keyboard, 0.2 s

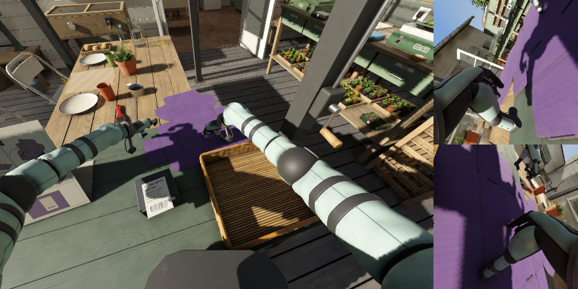R -16 564 504, 6 99 16, -94 0 34, 61, tips 13 -11 103, 13 89 104, 5 36 63. L -304 550 530, 0 88 48, -65 37 -67, 28, tips 13 -11 91, 13 -67 91, 5 -36 62. Base. Head 0 45. Camera 578, 0 78 63, 100 0 0

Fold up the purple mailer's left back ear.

R> a2 f7 s1
